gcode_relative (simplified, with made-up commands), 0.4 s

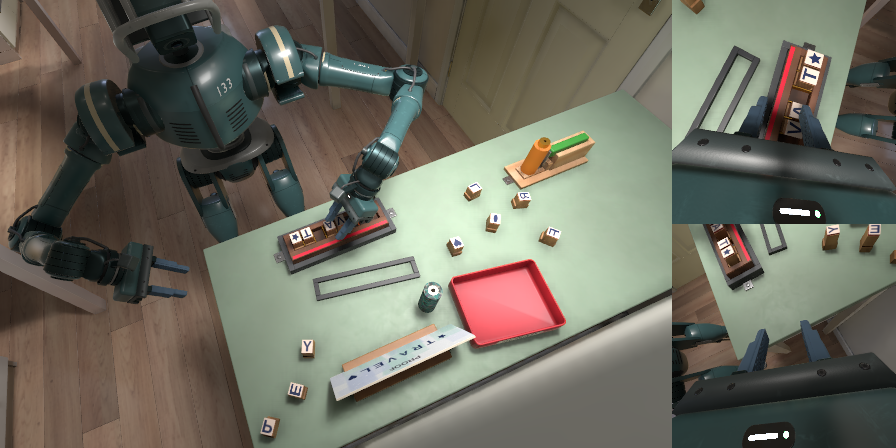R 453 -178 139, 19 64 -74, 96 -28 1, 45. L 445 185 100, 4 -55 -83, -100 -7 0, 45. Base. Camera 871 63 884, -48 14 -87, 39 92 -7

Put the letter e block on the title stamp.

T2 G91 G1 X86.0 Y-65.9 Z1.0 A-4.4 B-0.7 C15.0 S45.4
